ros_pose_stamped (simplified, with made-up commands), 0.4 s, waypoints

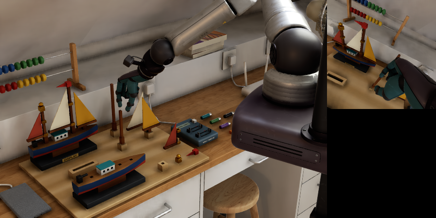R 625 -80 189, 8 26 -96, 95 -30 0, 14, tips 15 26 124, 15 67 126, 7 43 74, -10 40 66, -21 39 60. Base. Camera -260 1064 891, 48 -75 -45, -84 -54 -1
pose: {position: {x: 0.6254, y: -0.0798, z: 0.1885}, orientation: {x: -0.798, y: -0.587, z: -0.110, w: 0.082}}
gripper: {position: 0.0141}
thumb: {thumb_x: 0.0148, thumb_y: 0.0263, thumb_z: 0.1241}
index: {index_x: 0.0148, index_y: 0.0674, index_z: 0.1256}
middle: {middle_x: 0.0065, middle_y: 0.0435, middle_z: 0.0745}
ring: {ring_x: -0.0098, ring_y: 0.0400, ring_z: 0.0662}
little: {little_x: -0.0213, little_y: 0.0391, little_z: 0.0598}
base: {forward: 0.0000, left: 0.0000, turn_left: 0.000}

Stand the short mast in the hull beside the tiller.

pose: {position: {x: 0.6454, y: -0.1035, z: 0.1442}, orientation: {x: -0.800, y: -0.583, z: -0.114, w: 0.081}}
gripper: {position: 0.0140}
thumb: {thumb_x: 0.0147, thumb_y: 0.0258, thumb_z: 0.1241}
index: {index_x: 0.0146, index_y: 0.0674, index_z: 0.1256}
middle: {middle_x: 0.0065, middle_y: 0.0436, middle_z: 0.0747}
ring: {ring_x: -0.0105, ring_y: 0.0400, ring_z: 0.0658}
little: {little_x: -0.0206, little_y: 0.0391, little_z: 0.0598}
base: {forward: 0.0000, left: 0.0002, turn_left: 0.000}
